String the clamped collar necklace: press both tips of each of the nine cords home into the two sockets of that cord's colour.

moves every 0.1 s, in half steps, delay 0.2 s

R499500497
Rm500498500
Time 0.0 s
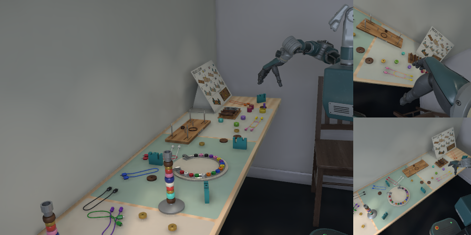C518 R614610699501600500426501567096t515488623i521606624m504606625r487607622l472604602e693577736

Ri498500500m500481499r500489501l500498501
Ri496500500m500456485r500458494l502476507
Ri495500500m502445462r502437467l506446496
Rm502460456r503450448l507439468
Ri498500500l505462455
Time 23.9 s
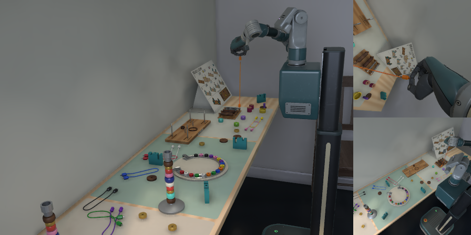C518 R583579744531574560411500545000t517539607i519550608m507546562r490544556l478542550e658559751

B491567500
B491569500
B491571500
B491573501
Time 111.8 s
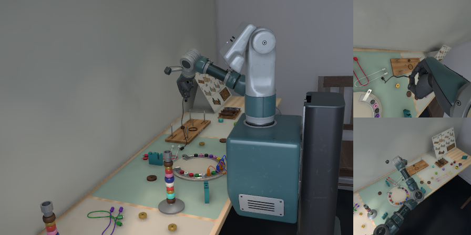C518 R504608642514599504464501593000t517541607i519551608m507545562r490543556l478542551e576590580

R505496496500500500500t503518487i504483487e494502499
hold
hold
hold
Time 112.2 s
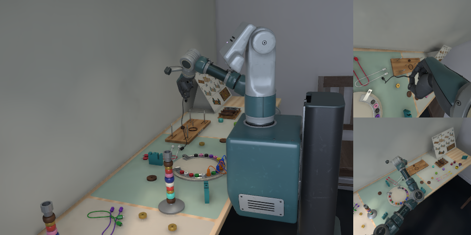C518 R504608642513599504463501593000t517541607i519551608m507545562r490543556l478542551e576590580

hold
Rt503519486i504482486
Rt504522484i505481484
Rt504521485i505481485l499500500
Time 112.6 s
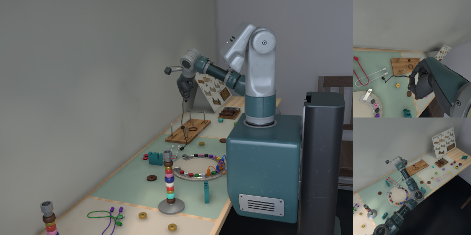C518 R505608642514599504464501593000t517541607i519551608m506545562r490543556l478542551e576590580

Rt503517489i504485489m500501499l500500499
Rt502512492i503489492r500501499l500501499
R498506496503500502500t501510494i502491494
R495504497t501507496i501493496
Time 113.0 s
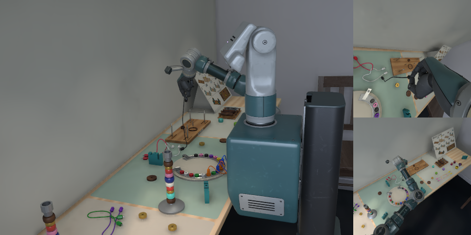C518 R506607642514599504464501593000t517541607i519551608m506545562r490543555l478542550e576590580

Rt501506496i501494496m500499501r500499500l500499501
Rt501505497i501495497r500499501
Rm500499502
Ri501496497m500499502r500499502l501499502
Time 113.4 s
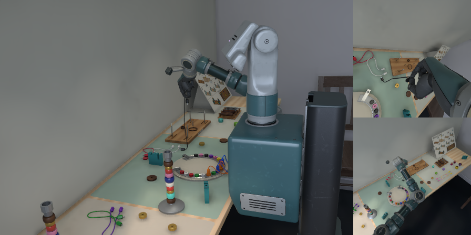C518 R505608642513599506464500593000t517540608i519552608m506546562r490544555l478543550e577590580

Rt501505497m500499503r500499502
Rr500499502l501499502
Ri501496498m500500503r500499502l501499502
hold
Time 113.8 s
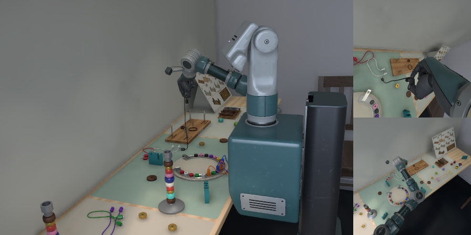C518 R505608642513599506464499593000t517540607i519552608m506544564r490542557l478541552e576590580

R499498497r500500502
Rm500500501l500500501
hold
hold
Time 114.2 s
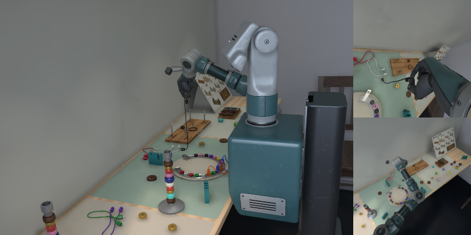C518 R505608642513599506464499593000t517540607i519552608m506544567r490541559l479540554e576590580

hold
hold
hold
hold
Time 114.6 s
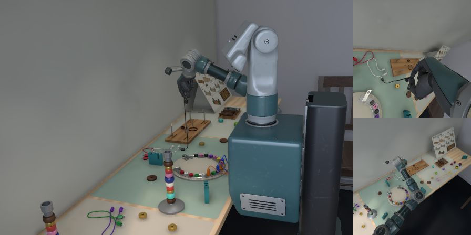C518 R505608642513599506464499593000t517540607i520552608m506544567r490542560l478540555e576590580

hold
hold
hold
hold
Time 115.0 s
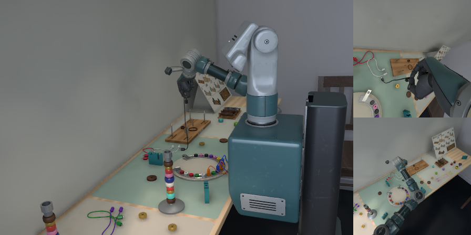C518 R505608642513599506464499593000t517540607i520552608m506544567r490542560l478540555e576590580

hold
hold
hold
hold
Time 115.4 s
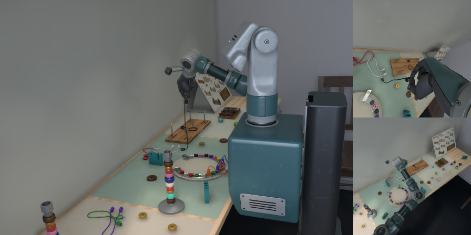C518 R505608642513599506464499593000t517540607i520552608m506544567r490542560l478540555e576590580

hold
hold
hold
hold
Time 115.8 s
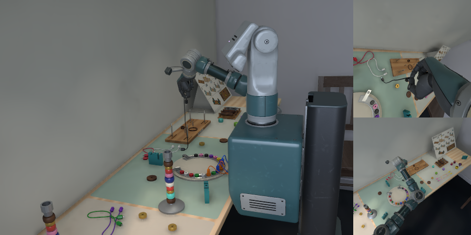C518 R505608642513599506464499593000t517540607i520552608m506544567r490542560l478540555e576590580

hold
hold
hold
hold
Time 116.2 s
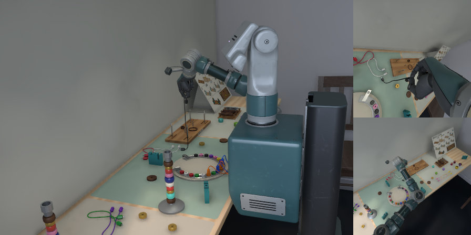C518 R505608642513599506464499593000t517540607i520552608m506544567r490542560l478540555e576590580

hold
hold
hold
hold
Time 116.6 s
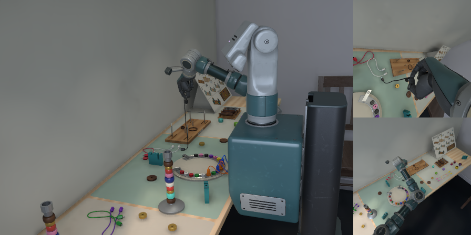C518 R505608642513599506464499593000t517540607i520552608m506544567r490542560l478540555e576590580

hold
hold
hold
R502498497
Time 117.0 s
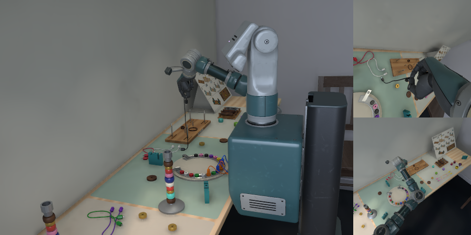C518 R505608642513599506464499593000t517540607i520552608m506544567r490542560l478540555e576590580

R509498496
R519498495
R533498494500502500500
R543498492
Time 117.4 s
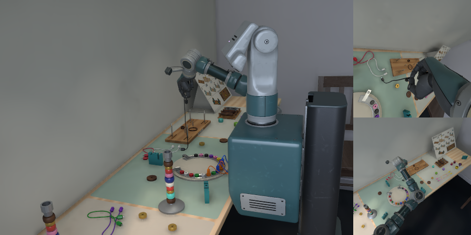C518 R505608642513599506464500593000t517540607i520552608m506544567r490542560l478540555e577590580

R555500492499502497500
R563500490499502497500
R570500489501502498500e559496481
R570502489501502498500e561498477
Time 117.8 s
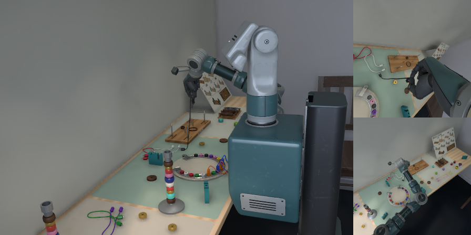C518 R514608641514599505465500594000t517540607i520552608m506544567r490542560l478540555e584589578

R569504491501504498500e555498476
R566508489e554496473
R560520491
R556534490500502500500
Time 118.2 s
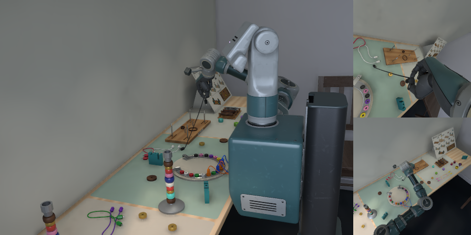C518 R528609640515599506467500594000t517540607i520552608m506544567r490542560l478540555e596588574

R548552484501508498500
R543564476501514498500
R536578465500522500500
R535590455500530500500
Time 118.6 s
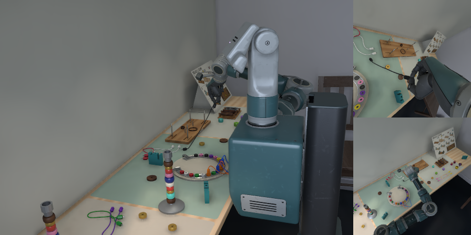C518 R540616638516599505469500595000t517540607i520552608m506544567r490542560l478540555e608587567

R535596442500540500500e526496478
R537596431497546501500e518500485
R535594426497552501500e512500491
R535594426499554502500e501496498
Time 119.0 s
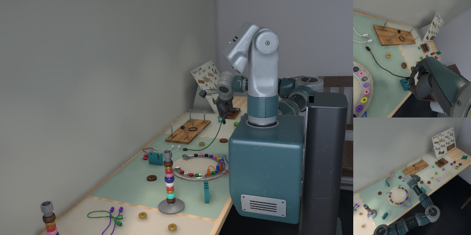C518 R549637627517599501494500600000t517540607i520552608m506544567r490542560l478540555e616585561

R531592433500548500500e495500504
R526584446498540499500
R513572464498532499500i500495497
R505562480500522500500i500496498
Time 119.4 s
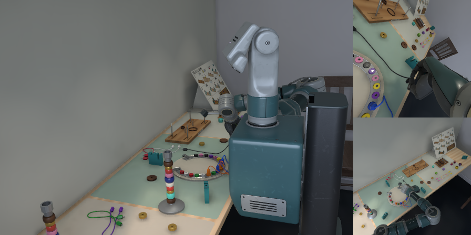C518 R555654614516599496525500597000t517540607i520552608m506544567r490542560l478540555e616585560

R497550498500512500500
R492542509
R486530517500502500500
R486522517
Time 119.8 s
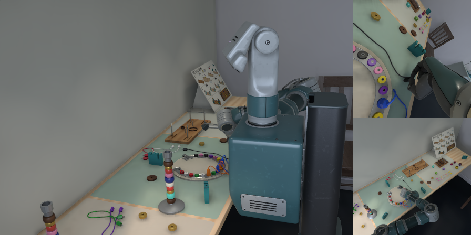C518 R557667609516599493541500591000t517540607i519552608m507544567r490542560l478540555e612586564

R488516514
R492514509t501504498
R497512505
Rt501505498i501495497
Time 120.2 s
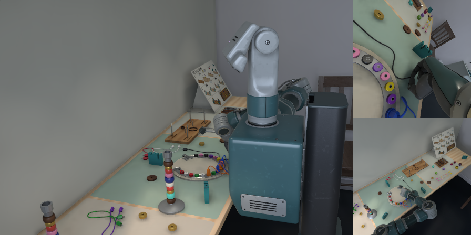C518 R555672613516599493542500591000t517540606i519552609m507544567r490542560l478540555e607587568

Rt501504498i501496497
hold
hold
hold
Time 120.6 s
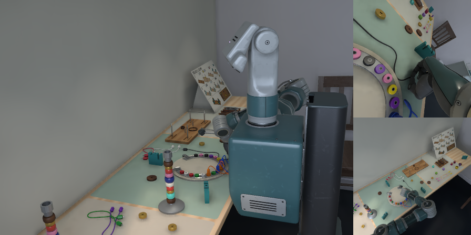C518 R554674614516598493542500591000t517540607i519553609m507544567r490542560l478540555e606588568

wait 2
Rt501502499i501497498m500500501r500499501l501500501
R499498497499500502500t500497500i499503499m500500502r500500502l500500502
Rt500491500i498510499r499500503
R501498498500500500500t500489500i498512499m500500506r499501503l500500502
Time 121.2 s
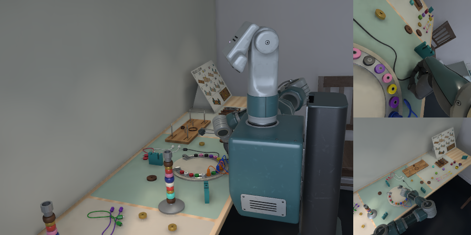C518 R554674614516599493542500591000t517540607i519553609m507544568r490541560l479540555e606588568

R501490498t500492500r500500502
R498480499m500499503r500500502l500500502
R488472505501498503500m500500501
R474468513503494506500r500499501
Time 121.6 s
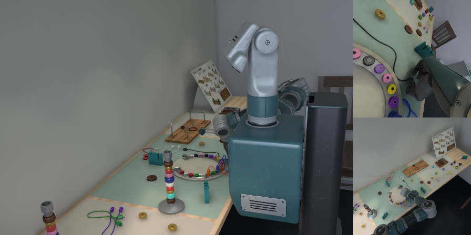C518 R554673614515599492542500591008t517530606i518564607m507544573r490542564l478540557e606587568

R455464523507490513500r500499501
R437464534508486518500l501499501
R420470544509480521500e480514514
R406478553509476526500e471518518
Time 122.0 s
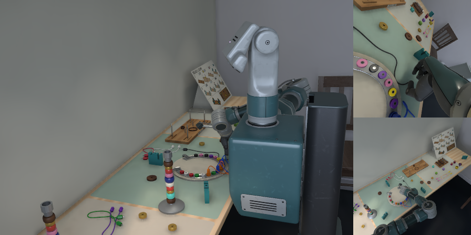C518 R549667617511599495539500592010t517529606i518565607m507544574r490541565l478540559e607587568

R396482558509476528500
R396484558508476530500
R401492554508476530500
R411502548508478527500
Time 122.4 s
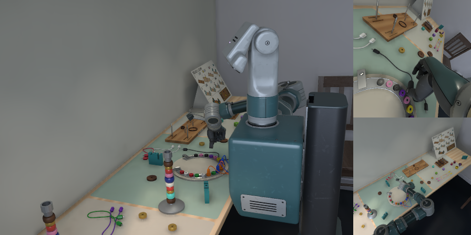C518 R527662629491600501522501598010t517529606i518565607m507544574r490540566l479539560e599591573

R427508539505482524500
R444512530502486517500
R464514519502492513500
R479516509502496508500
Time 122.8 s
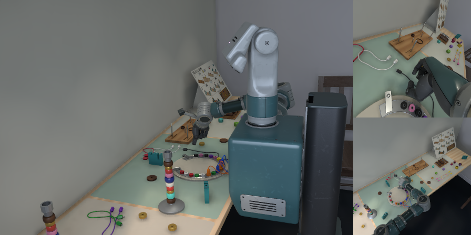C518 R510662638475597502508500600010t517529606i518565607m507544574r490540566l479539560e592592576

R492510502
R497504501
hold
hold
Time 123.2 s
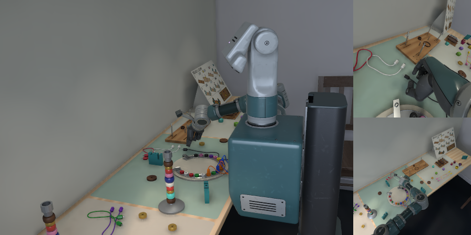C518 R504665641469595501504500600010t517529606i518565607m507544574r490540566l479539560e588593577

hold
R504500500500504500500
R508502502499508502500
R509508505500510500500
R509514508500512500500
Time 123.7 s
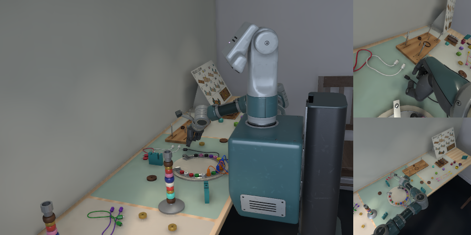C518 R504666642469595502505500600010t517529606i518565607m507544574r490540566l479539560e587593577

R506520506500510500500
R505524503500508500500
R503528499
R502528497
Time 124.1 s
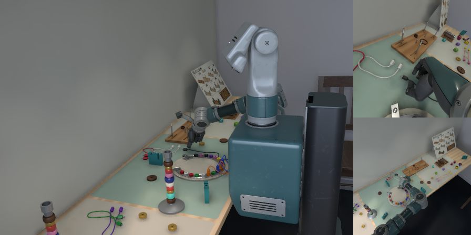C518 R506669644469595504513500599010t517529606i518565607m507544574r490540566l479539560e586594578

R502522497
R502514497
R501506498
R499502497
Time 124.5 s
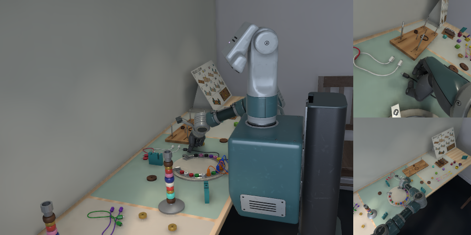C518 R506674644469595504515500599010t517529606i518565607m507544574r490540566l479539560e584595578

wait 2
R499498497t500502501i500498501
Rt500504501i500496501
R498500499i500495500
R499502497t500503500i501495500
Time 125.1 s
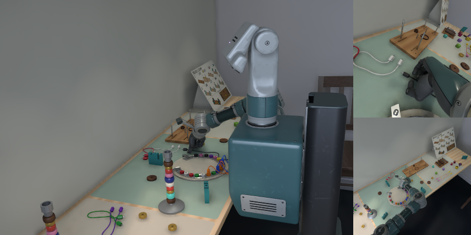C518 R506675644469595504515500599009t517530606i518565608m507544574r490540566l479539560e583595578

Rt500502500i501495500
Ri501495500
R501502498t500502500i500495500
Rt500503500i500495500
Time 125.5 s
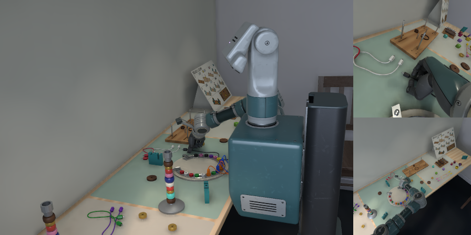C518 R506675644469595504514500599002t518534606i518559608m507544574r490540566l479539560e583595578

Ri501495500
Rt500503500i501495499
Rt500503500i501496499
Ri500496499
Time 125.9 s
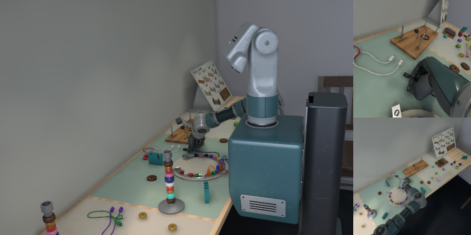C518 R506675644469595504515500599000t518537606i519553608m507544574r490540566l479539560e583595579

R501500498t499504500
R501492498501500498500t499500500i500499500
R501482498500500496500t501510495i502490494m500500498r500500499l500500499
R502468497499500493500t503520487i505482485m500500497r500500497l501500497
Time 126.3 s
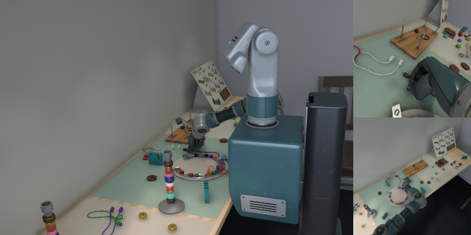C518 R506675644469595504514500599000t518537607i519551608m507544574r490540566l479539560e583595578

R505456496500498488500t503521486i505481484m500500497
R507452492498492483500t502517490i503486489m500500497r500500497l501501497
R508450493498486476500t501513493i502489492m500500497r500500497l501500497
R514458492497478469500m500500497l500500498
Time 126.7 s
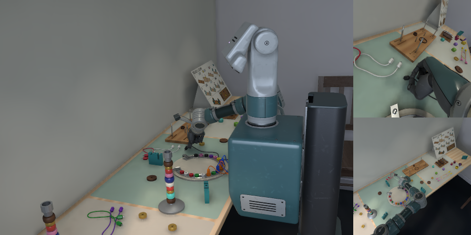C518 R506669644476597504513500599000t518539606i520549607m507544571r490540563l479539557e584594578

R518466489499472465500m500500497r500500497l500500498
R523476483501466462500m500500497l500500498
R527482481503462458500i502488491m500500497r500501497l500501498
R530484480507460456500m500500497l500501498
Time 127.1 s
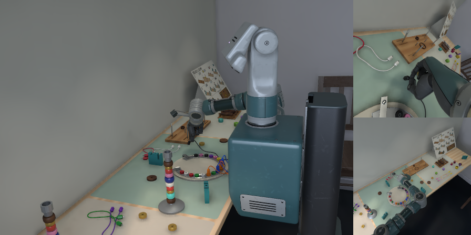C518 R510661642498600500496500600000t518539606i520549608m507544567r490540560l479540554e584593578

R532484479510460458500r500501498
R534486476515460458500m500501498r500501498l500501499
R534486476516460459500
R532486477519458458500r500501499l500501499
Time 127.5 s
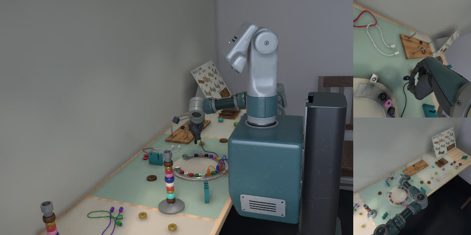C518 R517658639527596509468500595000t518539606i520549608m507544564r490541557l478541552e587593577

R532488477522460462500r499502499
R526492474522462464500
R518494471521466471500
R509500464520472477500
